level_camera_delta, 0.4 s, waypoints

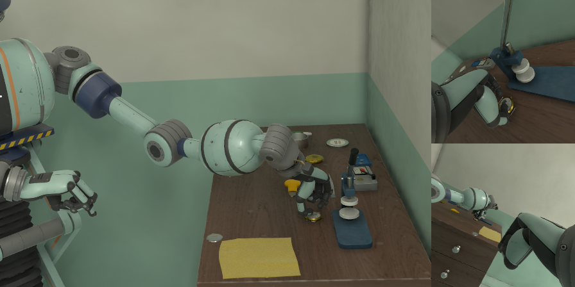R -276 557 1142, 55 83 12, 83 -54 -10, 0, tips 21 44 80, 18 46 124, 6 44 75, -10 40 66. L 180 669 1308, 1 100 0, -72 0 -69, 11, tips 17 -28 107, 18 -65 108, 6 -44 74, -10 -40 66. Camera 680, -2 35 94, 100 6 0

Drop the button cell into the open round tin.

R500500500t500500500i499502500m500500500r500500500 L500502500500500500496t500498500i500502500m500499500r500500500
